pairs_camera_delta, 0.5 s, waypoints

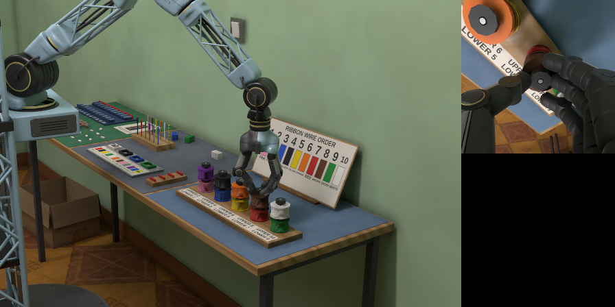R 83 96 1989, 0 95 31, 99 4 -12, 24, tips 0 -21 175, 30 14 176, 0 26 179, -30 15 176. Base. Camera 821, 1 -95 -31

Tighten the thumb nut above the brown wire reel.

position x=+0 y=+1 z=+3 rotation rx=-0.5 ry=+55.6 rz=+18.3 grip=-16 thumb thumb_x=+0 thumb_y=+7 thumb_z=-2 index index_x=+0 index_y=+0 index_z=+0 middle middle_x=+0 middle_y=-12 middle_z=-3 ring ring_x=+0 ring_y=+0 ring_z=+0 | base forward=+0 left=+0 turn_left=+0.0
